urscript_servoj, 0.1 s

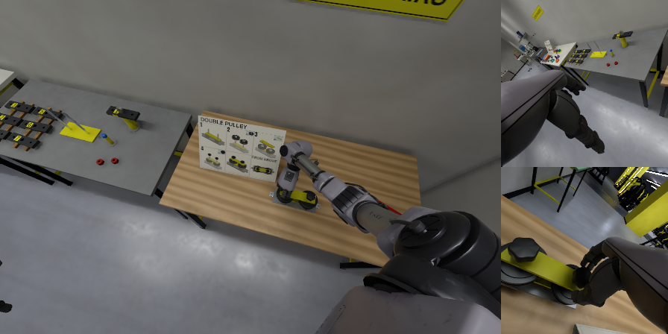R joints 10 24 61 54 -95 -129, 328 -399 965, 2 0 -100, -40 92 -1, 50, tips 16 14 124, 23 80 125, 5 79 125, -11 40 66, -27 38 59. L joints 28 27 96 26 -87 3, 592 425 1312, 0 0 -100, -100 0 0, 96, tips 15 12 123, 26 -105 124, 5 -106 125, -16 -106 122, -40 -102 103. Torso joints 790. Base. Camera 205 -43 1883, 32 -30 -90, -69 -73 0
servoj([0.1678, 0.4205, 1.0576, 0.9471, -1.6530, -2.2567]) # right
rq_move(121) # right
set_thumb([0.016, 0.014, 0.124]) # right
set_index([0.023, 0.080, 0.125]) # right
set_middle([0.005, 0.079, 0.125]) # right
set_ring([-0.011, 0.040, 0.066]) # right
set_little([-0.027, 0.038, 0.059]) # right
servoj([0.4957, 0.4652, 1.6732, 0.4577, -1.5123, 0.0458]) # left
rq_move(0) # left
set_thumb([0.015, 0.012, 0.123]) # left
set_index([0.026, -0.105, 0.124]) # left
set_middle([0.005, -0.106, 0.125]) # left
set_ring([-0.016, -0.106, 0.122]) # left
set_little([-0.040, -0.102, 0.103]) # left
set_torso([0.790])
set_base([0.000, 0.000, 0.0000])

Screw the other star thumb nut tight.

servoj([0.2589, 0.3501, 0.9532, 0.7330, -1.7807, -2.5299]) # right
set_thumb([0.016, 0.015, 0.124]) # right
set_index([0.024, 0.080, 0.125]) # right
set_little([-0.027, 0.038, 0.058]) # right
servoj([0.4933, 0.4658, 1.6752, 0.4604, -1.5123, 0.0479]) # left
set_base([0.000, 0.000, 0.0002])
